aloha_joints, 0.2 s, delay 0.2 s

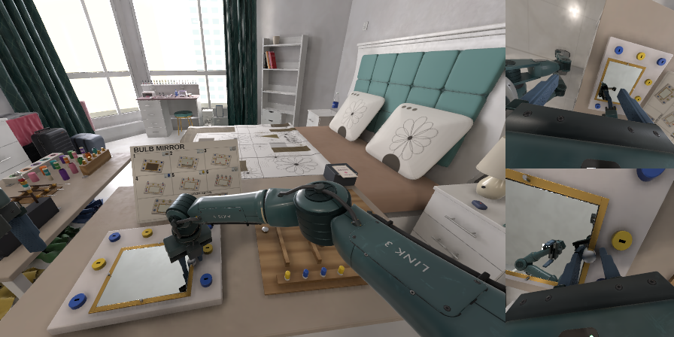R joints 84 -11 -106 58 -91 68 39, 491 129 847, 10 9 -99, 52 -85 -2, 36. L joints 135 80 -111 128 110 -103 144, 311 322 1086, 1 0 -100, 100 7 1, 110. Torso joints 397. Base. Head -6 29. Camera 120 -10 1351, 87 -9 -49, -11 -99 0
[2.357, 1.393, -1.942, 2.239, 1.926, -1.796, 2.505, 1.00, 1.462, -0.190, -1.849, 1.006, -1.592, 1.181, 0.680, 0.33, 0.397, 0.000, 0.000, 0.000, -0.107, 0.508]

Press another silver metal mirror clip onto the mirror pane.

[2.356, 1.394, -1.943, 2.241, 1.926, -1.796, 2.505, 1.00, 1.507, -0.171, -1.824, 1.052, -1.574, 1.215, 0.697, 0.33, 0.397, 0.000, 0.000, 0.000, -0.107, 0.508]
